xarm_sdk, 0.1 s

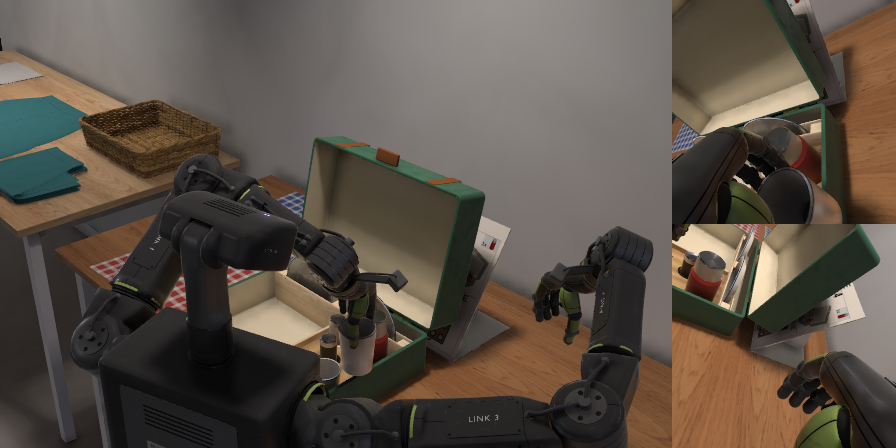R 440 -415 242, 0 1 -100, 65 76 1, 56, tips 15 11 124, 21 82 125, 4 82 126, -13 83 122, -28 84 109. L 327 -100 203, 1 0 -100, -99 -13 -1, 58, tips 16 -10 125, 21 -83 125, 4 -84 125, -12 -78 122, -27 -79 109. Base. Camera -748 -580 1021, 80 39 -46, 45 -89 1
right.set_servo_cartesian([439.9, -414.9, 242.0, 179.6, -0.2, 139.2])
right.set_gripper_position(494)
right.move_thumb(15.1, 11.2, 124.4)
right.move_index(21.2, 81.9, 125.5)
right.move_middle(4.0, 82.2, 125.6)
right.move_ring(-12.7, 82.5, 122.1)
right.move_little(-27.7, 84.0, 109.2)
left.set_servo_cartesian([327.3, -100.4, 202.8, -179.4, -0.3, -82.5])
left.set_gripper_position(514)
left.move_thumb(15.6, -10.4, 124.5)
left.move_index(21.1, -82.7, 125.4)
left.move_middle(4.0, -84.1, 125.4)
left.move_ring(-12.3, -78.5, 121.6)
left.move_little(-27.4, -79.0, 109.2)
base.move(0.0, 0.0, 0.0)

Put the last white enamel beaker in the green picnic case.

right.set_servo_cartesian([441.2, -414.3, 241.6, 179.7, -0.3, 139.2])
right.set_gripper_position(493)
right.move_thumb(15.0, 11.0, 124.4)
right.move_middle(4.0, 82.3, 125.7)
right.move_ring(-12.7, 82.7, 122.1)
left.set_servo_cartesian([359.3, -46.4, 211.8, -179.6, 0.3, -72.0])
left.set_gripper_position(384)
left.move_thumb(14.8, -32.4, 121.5)
left.move_index(20.4, -71.0, 124.1)
left.move_middle(3.8, -74.7, 123.4)
left.move_ring(-12.0, -77.0, 121.4)
left.move_little(-27.3, -79.4, 109.3)
base.move(-0.1, 0.0, 0.0)
